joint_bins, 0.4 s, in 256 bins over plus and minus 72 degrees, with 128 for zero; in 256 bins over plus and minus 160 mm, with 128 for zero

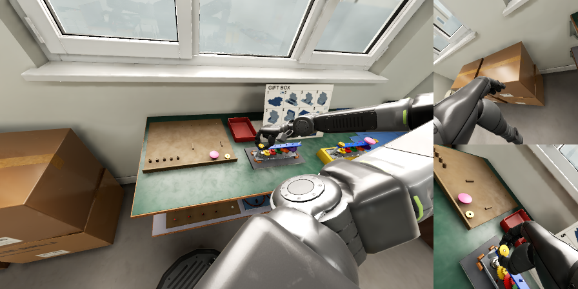R joints 50 129 -83 120 106 -11 -7, 251 -556 95, 0 -1 -100, 99 -15 0, 17, tips 14 32 124, 24 63 126, 6 64 125, -10 40 60, -21 39 54. L joints 111 66 -84 128 72 -83 63, 450 241 248, 0 0 -100, -100 0 0, 96, tips 15 12 123, 21 -106 124, 4 -106 125, -13 -107 122, -28 -104 102. Torso joints 196. Base. Head -46 41. Camera 120 -61 559, 42 -54 -73, -71 -70 10

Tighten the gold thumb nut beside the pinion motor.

81 136 144 133 145 160 140 3 129 131 126 128 126 127 128 126 126 128 129 127 127 129 126 128 128 128 128 128 128 128 255 128 128 128 128 128 128 128 128 128 128 128 128 128 128 128 127 128 128 128 128 128
